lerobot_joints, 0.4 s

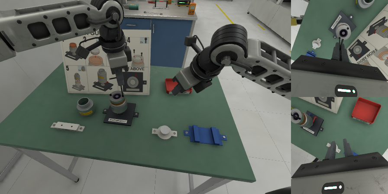R joints 50 56 -45 131 -117 92 39, 413 -195 182, 40 15 -91, 37 -93 1, 24. L joints 94 9 -91 75 -86 90 163, 484 -5 194, 0 -1 -100, 99 12 0, 3. Torso joints 471. Base. Head -12 47. Camera 118 -16 494, 67 -14 -73, -21 -98 0
{"right_j1.pos": 50.3, "right_j2.pos": 56.1, "right_j3.pos": -45.5, "right_j4.pos": 130.8, "right_j5.pos": -117.1, "right_j6.pos": 92.0, "right_j7.pos": 39.4, "right_grip.pos": 22, "left_j1.pos": 94.4, "left_j2.pos": 9.4, "left_j3.pos": -91.1, "left_j4.pos": 74.9, "left_j5.pos": -85.6, "left_j6.pos": 90.2, "left_j7.pos": 162.6, "left_grip.pos": 3, "t1.pos": 471.1, "forward.pos": 0.0, "left.pos": 0.0, "turn_left.pos": 0.0, "pan.pos": -11.9, "tilt.pos": 47.0}

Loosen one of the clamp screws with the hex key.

{"right_j1.pos": 50.3, "right_j2.pos": 56.1, "right_j3.pos": -45.5, "right_j4.pos": 130.7, "right_j5.pos": -117.1, "right_j6.pos": 92.0, "right_j7.pos": 39.3, "right_grip.pos": 22, "left_j1.pos": 94.4, "left_j2.pos": 9.1, "left_j3.pos": -89.9, "left_j4.pos": 74.2, "left_j5.pos": -85.6, "left_j6.pos": 91.6, "left_j7.pos": 128.4, "left_grip.pos": 0, "t1.pos": 471.2, "forward.pos": -0.1, "left.pos": 0.0, "turn_left.pos": 0.0, "pan.pos": -11.9, "tilt.pos": 47.0}
